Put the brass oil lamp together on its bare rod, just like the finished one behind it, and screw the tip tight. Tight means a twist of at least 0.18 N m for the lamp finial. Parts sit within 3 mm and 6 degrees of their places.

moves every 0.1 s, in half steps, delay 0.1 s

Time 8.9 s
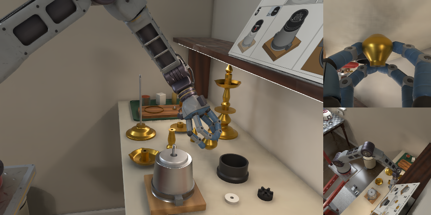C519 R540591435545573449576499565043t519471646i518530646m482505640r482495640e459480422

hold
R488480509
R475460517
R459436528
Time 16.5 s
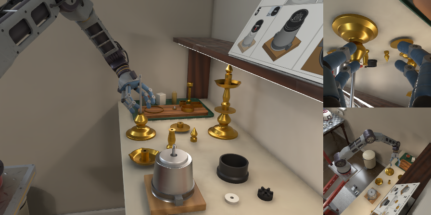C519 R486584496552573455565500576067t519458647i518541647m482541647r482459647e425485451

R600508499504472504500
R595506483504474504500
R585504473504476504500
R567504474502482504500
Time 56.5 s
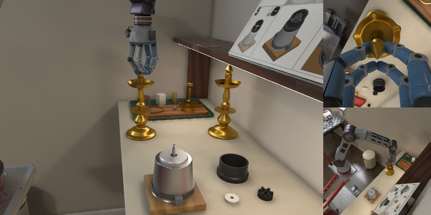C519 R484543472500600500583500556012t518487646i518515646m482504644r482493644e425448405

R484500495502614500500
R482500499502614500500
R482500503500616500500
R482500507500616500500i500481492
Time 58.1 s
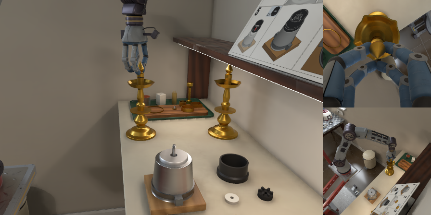C519 R477544478500600500459501409012t518487646i518515646m482504644r482493644e423448408

Rt500508497i500489496m500494497r500507497
Rt500501500i500499500m500499500r500501500
Rt500499500i500501500m500501500r500499500
hold
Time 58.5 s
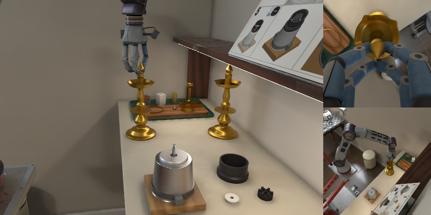C519 R477544478501600500460501409014t518486647i518516647m482505644r482492644e423448408

R500502498500490500500t500499500i500500499m500501500r500499500
R498502494500468502500i500501500
R497500488500442502500t500495500i500504500m500504500r500496500
R499502484498414500500t500491499i500509500m500513501r500489501
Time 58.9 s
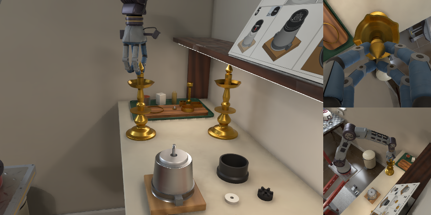C519 R477544477500600501475501403017t518484647i518518646m482506644r482491645e423448407

R501502482498396500500t500491499i500507500m500514502r500489501
R503502484500390500500t500496500i500503500m500512502r500491502
R507502484500390500500i500499500r500495501
R511502485500390500500t500502500r500497501
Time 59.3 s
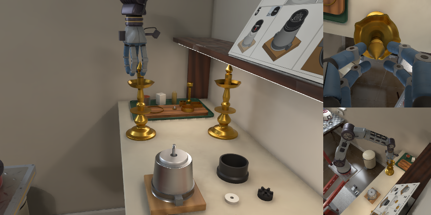C519 R477544474500600500550500413033t518476646i518524647m482520646r482480646e422446405

R515502489500390500500
R516502491500390500500t500501500m500501500
R516502495500390500500
R518500499500390500500
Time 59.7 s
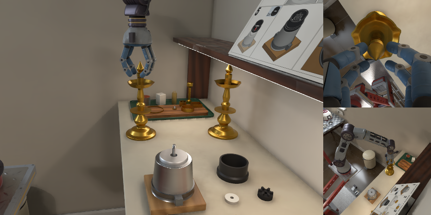C519 R481545471500600501599500488030t518477646i518523646m482522646r482478647e423446404

R518502503498390500500
R516502505498390500500
R515502509500390500500
R513502511500390500500
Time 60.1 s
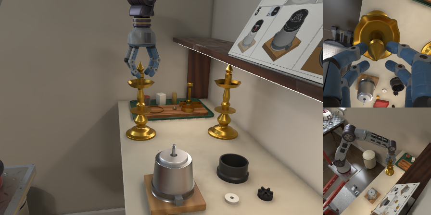C519 R484545473500600501576499565030t518477646i518523646m482522646r482478647e426448406

R511502515500390500500
R507502518500390500500
R503502518498390500500
R499502518498390500500
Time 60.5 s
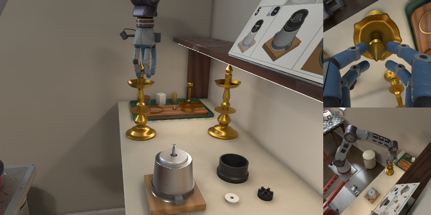C519 R486545476500600501504499600030t518477646i518523646m482522646r482478647e428450408

R497502518500390500500
R493502514500390502500
R491502515500390500500
R487502513500390500500
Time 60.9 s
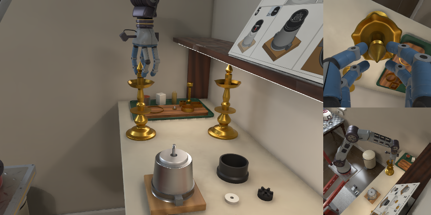C519 R485546479499600500436499577030t518477646i518523646m482522646r482478647e428451410

R484502509500390500500
R482502505500390500500
R482500501500390500500
R482502499500390500500
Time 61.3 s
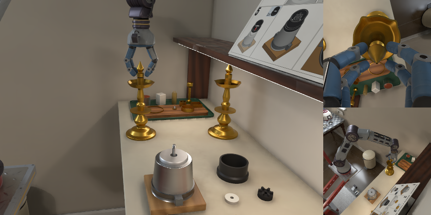C519 R481546481500600500400500495030t518477646i518523646m482522646r482478647e426450411

R484502497500400500500
R488502495500422500500
R494500494500450500500
R498500498500476500500
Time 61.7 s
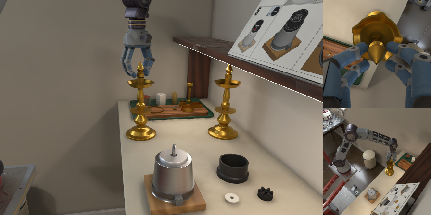C519 R478547480500600500418500443030t518477646i518523646m482522646r482478647e425449410

hold
hold
hold
R498500500t500503500i500497500m500498500r500503500
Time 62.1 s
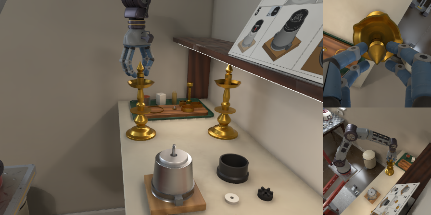C519 R478546480500600501422500438030t518477646i518523646m482522646r482478647e425449410

Rt500506500i500494500m500494500r500507500
Rt500509500i500491500m500491500r500510500
Rt500505500i500493500m500491500r500505500
R500500498t500499500i500501500m500496501r500505500
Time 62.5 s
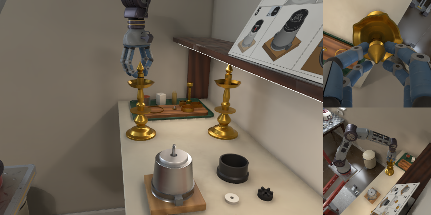C519 R478546480500600501422500438020t518482647i518518647m482516646r482485647e424449410

R500500498498504500500t500501499i500498499m500499500r500501500
R504500502500522500500t500515495i500482493m500486494r500517493
R506500506500546500500t500527488i500466483m500470483r500531483
R512500503500576500500t500533482i500457472m500463474r500538473
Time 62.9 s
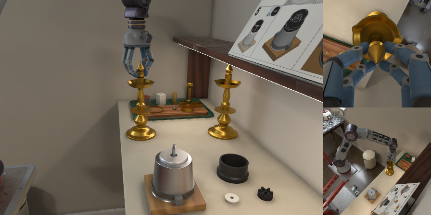C519 R479546480500600500415500447018t518483647i518517647m482507644r482494644e425449410

R516500503500598500500m500469477r500531477
R518500501500608500500m500469478r500531478
R518500499500610500500i500457473m500469479
R516500495500610500500
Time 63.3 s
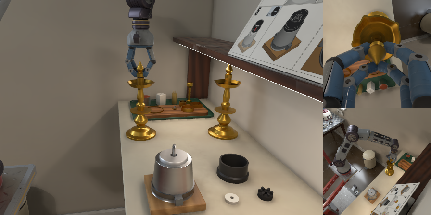C519 R482547481500600500402500517016t518484646i518516646m482506643r482496643e427451411

R516500491500612500500
R513500487500612500500
R511500485500610498500
R507500484500610498500
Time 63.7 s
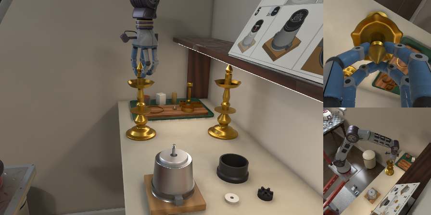C519 R485547478500600500456499590016t518484646i518516646m482506643r482496643e428451410

R505500484500610500500
R501500482500610500500
R497500482500610500500
R493500484500610500500
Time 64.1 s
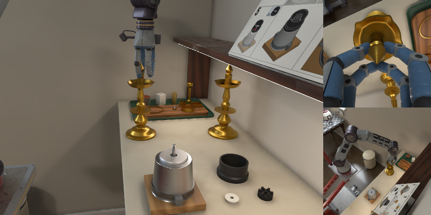C519 R486547475500600501526500597016t518484646i518516646m482506643r482496643e428450408

R491500484500610500500
R487500489500610500500
R485500491500610500500
R484500495500610500500
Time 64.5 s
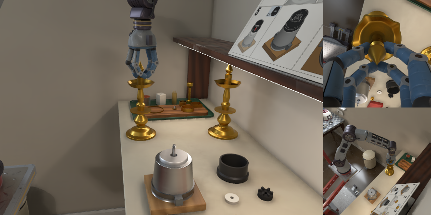C519 R483547472500600501589500546016t518484646i518516646m482506643r482496643e426448406

R484500497500610498500
R484500501500610500500
R484500505500612500500
R484500507500612500500
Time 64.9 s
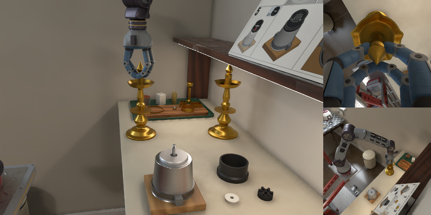C519 R479547472500600501590500456016t518484646i518516646m482506643r482496643e423447405

R487500511500610500500
R491500513500610500500
R493500514500610500500
R497500516500612500500
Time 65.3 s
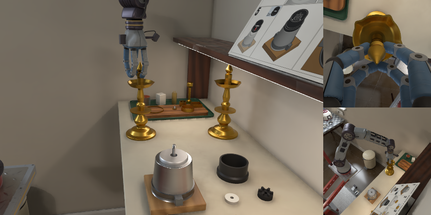C519 R477547474500600501538500408016t518484646i518516646m482506643r482496643e423447406

R499500516500608500500
R501500512500588500500
R502500508500562500500
R502500504500534500500
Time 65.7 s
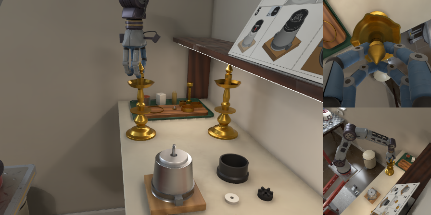C519 R477547478500600501465500406016t518484646i518516646m482506643r482496643e423448408

hold
hold
Rt501524488i499466481m500475485r500524484
Rt500509497i500487496m500491496r500509496
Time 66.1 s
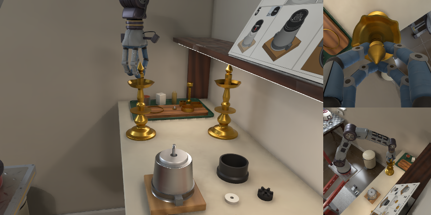C519 R477547478500600501460501408016t518484646i518516646m482506643r482496643e423448408

Rt500499500i500500501m500499500r500500501
R500500498500496500500i500501500m500501500r500499500
R498500496500476500500t500500499
R498502492500452500500t500500499i500501499m500500499r500500499
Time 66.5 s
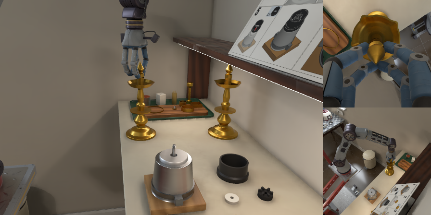C519 R477547478500600501467500406021t518481647i518518647m482508644r482494644e423448408

R499500488498422500500t500498499i500502499m500502499r500498499
R501500484498400500500t500495500i500506500m500509501r500491501
R503500482500390500500t500495500i500506500m500511502r500487502
R507500482500388500500t500497500i500504500m500511503r500487503
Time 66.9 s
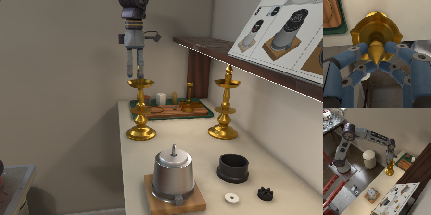C519 R477547475500600500524500403028t518477646i518521646m482512644r482489644e423447407

R509500485500388500500t500501500i500501500m500507502r500491502
R513500487500388500500i500499500m500505501
R516500491500388500500
R518500495500388500500
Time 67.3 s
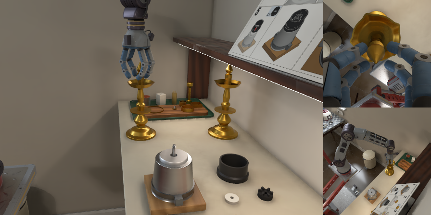C519 R479547472501600501588500453030t518477646i518524646m482521646r482479646e423447405

R518500499498386500500
R518500501498386500500
R516502505500388500500
R516500507500388502500
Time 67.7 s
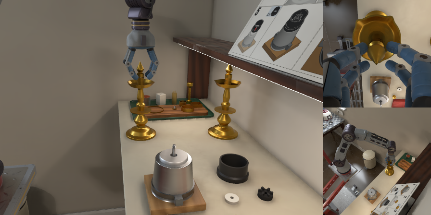C519 R483547472500600501593499536030t518477646i518523646m482523646r482478646e425448405

R513500513500388500500
R511500515500388500500
R507500518500388500500
R505500518500388500500
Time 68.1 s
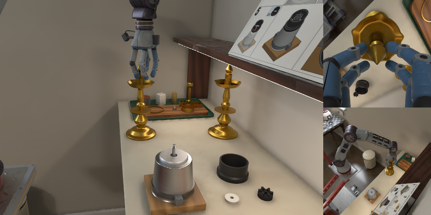C519 R486547475500600501526499597030t518477646i518523646m482523646r482478646e428450408

R499500518500388500500
R497500518500386500500
R493500516500386500500
R489500513500388500500
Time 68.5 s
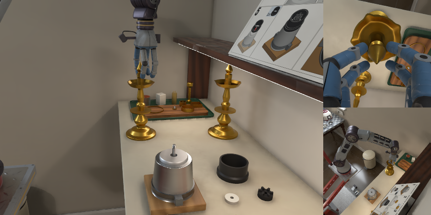C519 R485547479499600501444499583030t518477646i518523646m482523646r482478646e428451410

R487500511500388500500
R484500509500388500500
R482500507500388500500
R482498503500392500500
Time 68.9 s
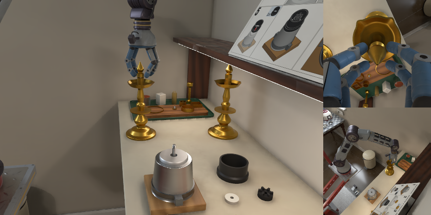C519 R482547481499600500403499524030t518477646i518523646m482523646r482478646e427451411

R486500499500412500500
R490500497500436500500
R494500498500466500500
R498500500500488500500
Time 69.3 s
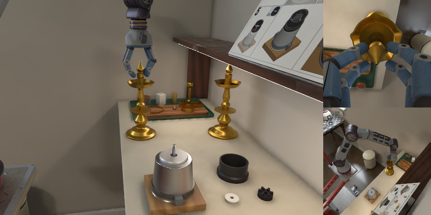C519 R479547480500600500406500466030t518477646i518523646m482523646r482478646e426450410

hold
hold
Rt500501500i500499500m500499500r500500501
Rt500505500i500495500m500496500r500504500
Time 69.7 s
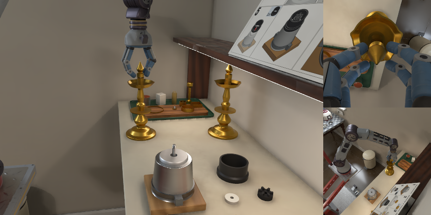C519 R479547480500600500407500464029t518477646i518523646m482523646r482478646e426450410

Rt500508500i500492500m500492500r500508500
Rt500510500i500489500m500490500r500510500
Rt500503499i500495499m500496499r500505499
R500500500500504500500t500513493i500480490m500483491r500518491
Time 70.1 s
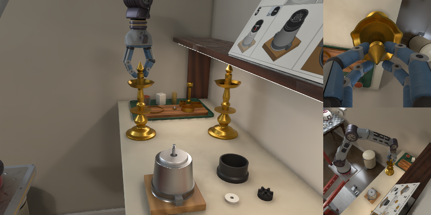C519 R479547480500600500407500464019t518483647i518518648m482514646r482486646e426450410

R502500500500524500500t501524486i500465479m500470481r500530481
R508500502500548500500t501529483i500461474m500467478r500533477
R512498501500578500500i500462476m500474484r500525483
R516498499500600500500t500530484i500460475m500473483r500527482
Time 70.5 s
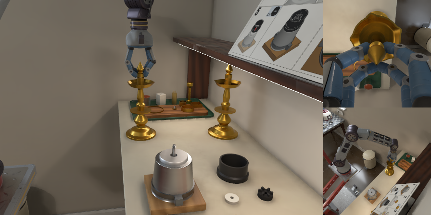C519 R481547481499600500400499498016t519484645i518516646m482505641r482495641e426451411

R518498495500610500500
R518498491500612500500
R515498489500612500500
R511498487500614500500
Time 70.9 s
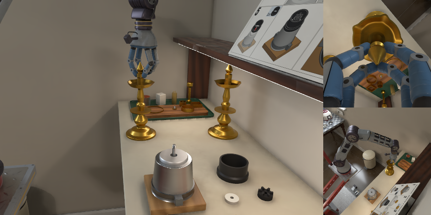C519 R484547479499600501431499573016t518484645i518516646m482505641r482495641e428451411

R509498483500614500500
R505498482500612500500
R501498482498612500500
R499498482498612500500
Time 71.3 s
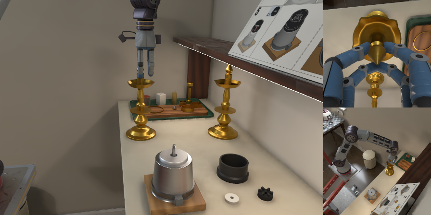C519 R486547476500600501498499600016t518484645i518516646m482505641r482495641e428450409

R495498482500612500500
R491498484500612500500
R489498487500614500500
R485498489500614500500
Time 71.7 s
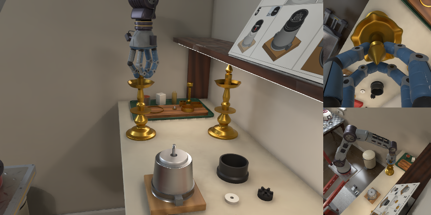C519 R484547473500600501574500568016t519484645i518516646m482505641r482495641e427449407

R484498493500612500500
R484498497500612500500
R484498499500612500500
R484498503500612500500
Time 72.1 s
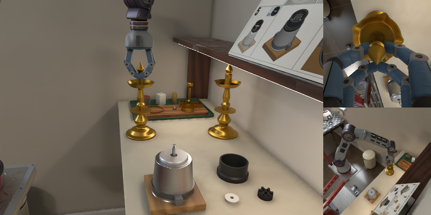C519 R481547471500600500599500490016t519484646i518516646m482505641r482495641e424447405

R484500507500614500500
R487500511500614500500
R489498513500614500500
R493498514500614500500
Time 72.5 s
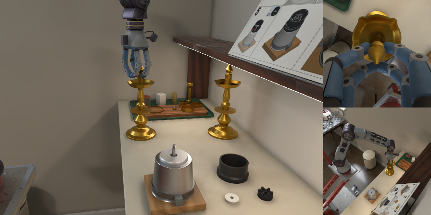C519 R477547474500600500549500413016t518484646i518516646m482505641r482495641e423447406

R497500516500612498500
R499500516500608498500
R501498512500590500500
R502498508500566500500
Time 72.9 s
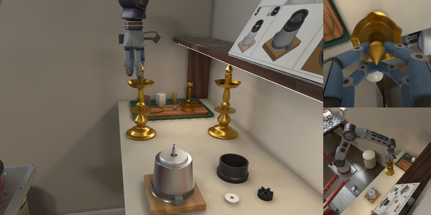C519 R476547477500600500481500402016t518484646i518516646m482505641r482495641e423448407

R502498504500536500500
hold
hold
Rt500523489i501468483m500479488r500521488
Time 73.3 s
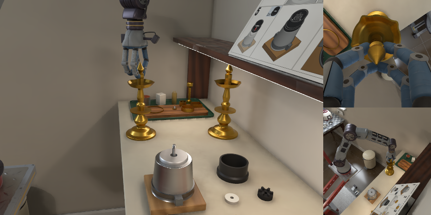C519 R477547478500600500459500409016t518484646i518516646m482505641r482495641e424448408

Rt500508497i500488496m500492497r500508497
Rt500499500i500500501m500499500r500501500
R500500498500496500500i500501500m500500499r500500499
R498500496500476500500t500500499m500500499r500500499
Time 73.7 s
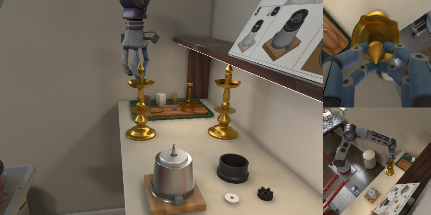C519 R477547478500600500460500409020t518481646i518517647m482506642r482494642e424448408

R498502492500452500500i500501499m500500499r500500499
R499500488500422500500t500499500i500503500m500502500r500498500
R499500484500400500500t500498500i500504500m500503500r500497500
R501500482500390500500t500498500r500498500
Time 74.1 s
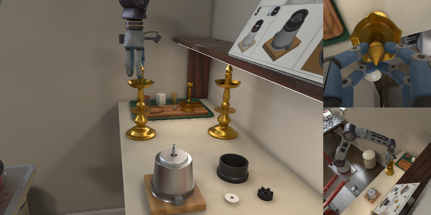C519 R477547476500600500503500400024t518480646i518520646m482508641r482492642e423448407

R507500484500388500500i500501500
R511500485500388500500i500501500m500507502r500493502
R513500487500388500500m500509503r500490503
R516500491500388500500m500510504r500489504
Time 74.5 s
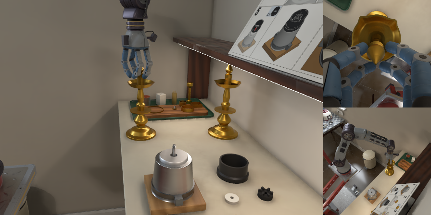C519 R478547472500600501576501435027t518478646i518522646m482513642r482488643e423447405

R518500495500386500500t500499501m500507503
R518502497500386500500m500505502r500495502
R518500501500388500500
R516500505500388500500
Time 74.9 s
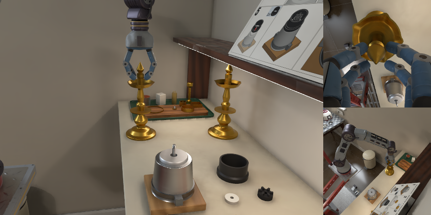C519 R482547472500600501597500525029t518477647i518522646m482522646r482478646e425448405

R515500509500388500500i500501500
R513500513500388500500
R511500515500388500500
R507500516500388500500
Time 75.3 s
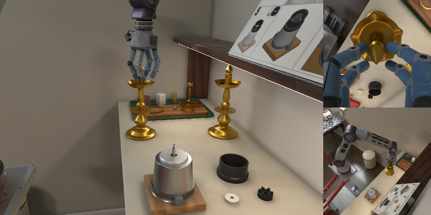C519 R485547474499600501555500584030t518477647i518523646m482522646r482478646e427449407

R505500518500388500500
R501500518500386500500
R497500518500386500500
R491500517500388500500
